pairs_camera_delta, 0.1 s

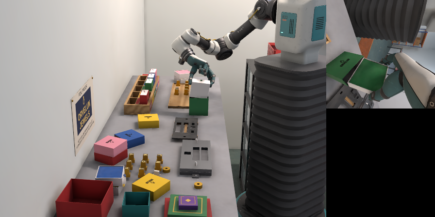R 176 -120 2039, -5 88 -46, 100 8 4, 81, tips 15 -2 125, 24 94 126, 7 94 125, -10 43 56, -22 41 51. Base. Camera 738, 0 -94 -34

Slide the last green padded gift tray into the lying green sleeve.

position x=+2 y=+1 z=-2 rotation rx=-1.0 ry=+0.0 rz=+0.0 grip=-15 thumb thumb_x=+0 thumb_y=+11 thumb_z=+1 index index_x=-1 index_y=-6 index_z=+1 middle middle_x=+0 middle_y=-6 middle_z=+0 ring ring_x=+0 ring_y=-1 ring_z=+0 little little_x=+0 little_y=+0 little_z=+0 | base forward=+0 left=+0 turn_left=+0.0
